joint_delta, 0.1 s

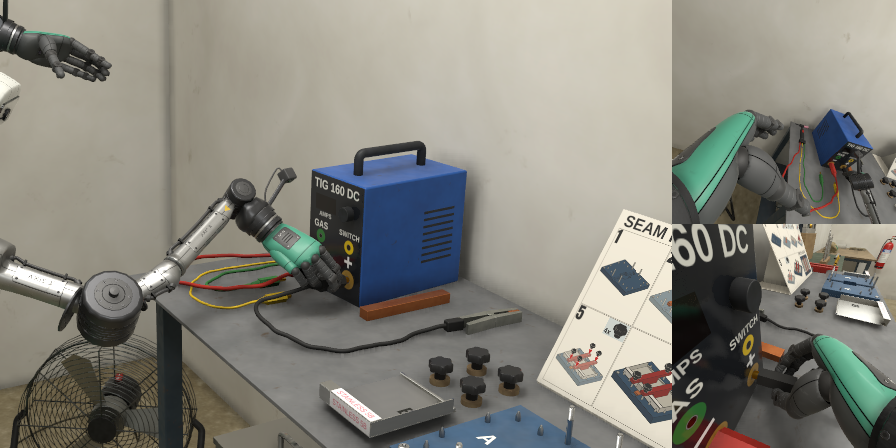R joints 85 26 -47 79 7 -96 109, 769 -243 51, 55 7 -83, 26 -96 9, 19, tips 14 31 124, 24 64 125, 6 65 125, -11 42 56, -22 42 51. L joints 121 75 -29 132 93 -92 115, 409 185 380, 49 -72 -49, -83 -56 -2, 96, tips 15 12 123, 21 -106 124, 4 -106 125, -13 -107 122, -28 -104 102. Torso joints 90. Base. Camera 144 -1715 663, 38 88 -30, 92 -39 4

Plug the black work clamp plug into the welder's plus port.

R501498499496500504500485t504529488i498484495m499486494r500500500l500500500 L498501500500500502499500
